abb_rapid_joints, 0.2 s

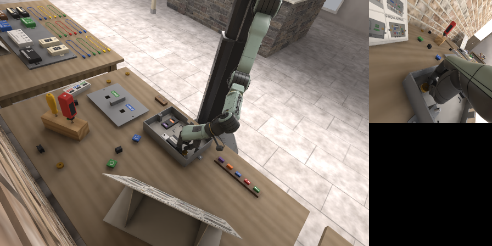R joints 19 34 64 -43 -91 78, 640 -342 37, -3 -10 -99, -18 -98 10, 0, tips 13 53 140, 23 72 150, 8 53 83, -13 49 74. Torso joints 681. Base. Camera 1249 -483 835, -69 13 -71, 1 99 17
MoveAbsJ [18.8,34.4,63.6,-42.6,-90.6,78.2], vmax, fine, tool0;
g_MoveTo 0.0;
Set_thumb [12.6,52.7,140.4];
Set_index [22.9,72.2,149.8];
Set_middle [8.4,52.7,83.0];
Set_ring [-13.3,48.8,73.6];
Set_torso [681.0];
Set_base [0.0,0.0,0.0];

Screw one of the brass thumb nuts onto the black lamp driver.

MoveAbsJ [18.4,34.6,63.0,-42.3,-89.9,78.2], vmax, fine, tool0;
g_MoveTo 25.7;
Set_thumb [16.6,22.7,147.4];
Set_index [19.9,86.2,151.8];
Set_middle [7.4,52.7,90.0];
Set_ring [-13.3,48.8,79.6];
Set_base [0.3,0.0,0.1];
